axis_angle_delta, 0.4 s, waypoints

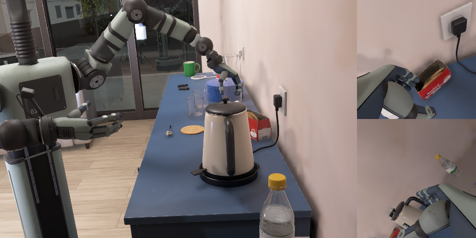R 581 -37 1150, -20 97 15, 94 23 -24, 81, tips 13 -10 103, 18 89 104, 3 90 105, -11 90 102. L 449 586 1033, 24 -29 -92, -44 -88 16, 53, tips 12 -6 104, 17 -72 105, 3 -72 105, -10 -73 102. Camera 1321 -443 1390, -72 62 -32, 67 73 -8

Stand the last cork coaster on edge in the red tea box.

right position: 0.1 0.0 -0.1
left position: -9.5 -3.8 -2.3; rotation: -0.56 -0.34 -0.75 9.7; gripper: 8.1; thumb: 0.0 1.7 -0.1; index: 0.0 -1.7 -0.1; middle: 0.0 -1.7 0.0; ring: 0.0 -1.5 0.0
